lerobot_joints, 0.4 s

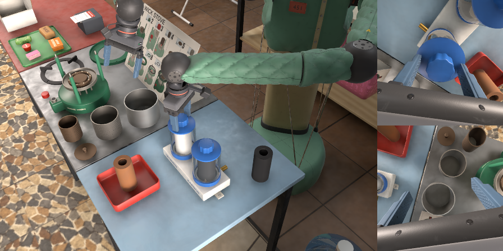R joints -11 98 19 119 -99 83 42, 643 -593 280, 32 -19 -93, -18 -97 13, 108. L joints 93 -7 -90 71 -87 90 -24, 747 -353 188, 0 0 -100, 97 -22 0, 67. Torso joints 669. Base. Camera 1513 -63 1002, -66 -23 -72, -28 96 -5
{"right_j1.pos": -11.3, "right_j2.pos": 98.5, "right_j3.pos": 19.3, "right_j4.pos": 119.1, "right_j5.pos": -98.6, "right_j6.pos": 82.5, "right_j7.pos": 41.8, "right_grip.pos": 98, "left_j1.pos": 93.3, "left_j2.pos": -7.3, "left_j3.pos": -90.1, "left_j4.pos": 71.1, "left_j5.pos": -87.1, "left_j6.pos": 90.2, "left_j7.pos": -24.4, "left_grip.pos": 61, "t1.pos": 668.8, "forward.pos": 0.0, "left.pos": 0.0, "turn_left.pos": 0.0}

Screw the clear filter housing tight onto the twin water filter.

{"right_j1.pos": -11.4, "right_j2.pos": 98.5, "right_j3.pos": 19.3, "right_j4.pos": 119.0, "right_j5.pos": -98.6, "right_j6.pos": 82.5, "right_j7.pos": 41.8, "right_grip.pos": 98, "left_j1.pos": 93.5, "left_j2.pos": -7.4, "left_j3.pos": -90.5, "left_j4.pos": 71.0, "left_j5.pos": -86.7, "left_j6.pos": 90.0, "left_j7.pos": -0.8, "left_grip.pos": 29, "t1.pos": 668.7, "forward.pos": 0.0, "left.pos": 0.0, "turn_left.pos": 0.0}
